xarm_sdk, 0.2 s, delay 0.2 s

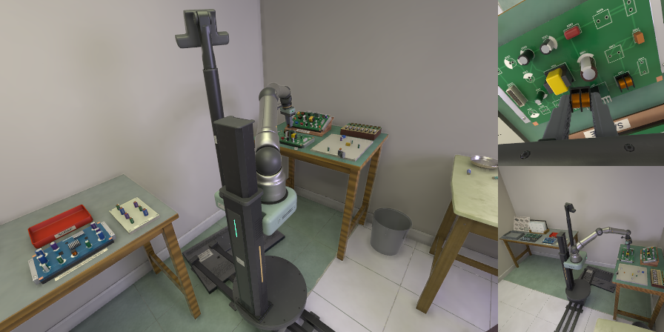R 684 307 107, 16 -6 -99, 34 94 0, 23. Base. Camera -602 -510 607, 63 61 -47, 66 -75 -8
arm.set_servo_cartesian([683.6, 306.6, 106.5, 179.9, 9.8, 160.3])
arm.set_gripper_position(176)
base.move(0.0, 0.0, 0.0)

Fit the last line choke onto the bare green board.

arm.set_servo_cartesian([679.9, 365.4, 66.7, 179.9, 17.1, 179.0])
arm.set_gripper_position(1)
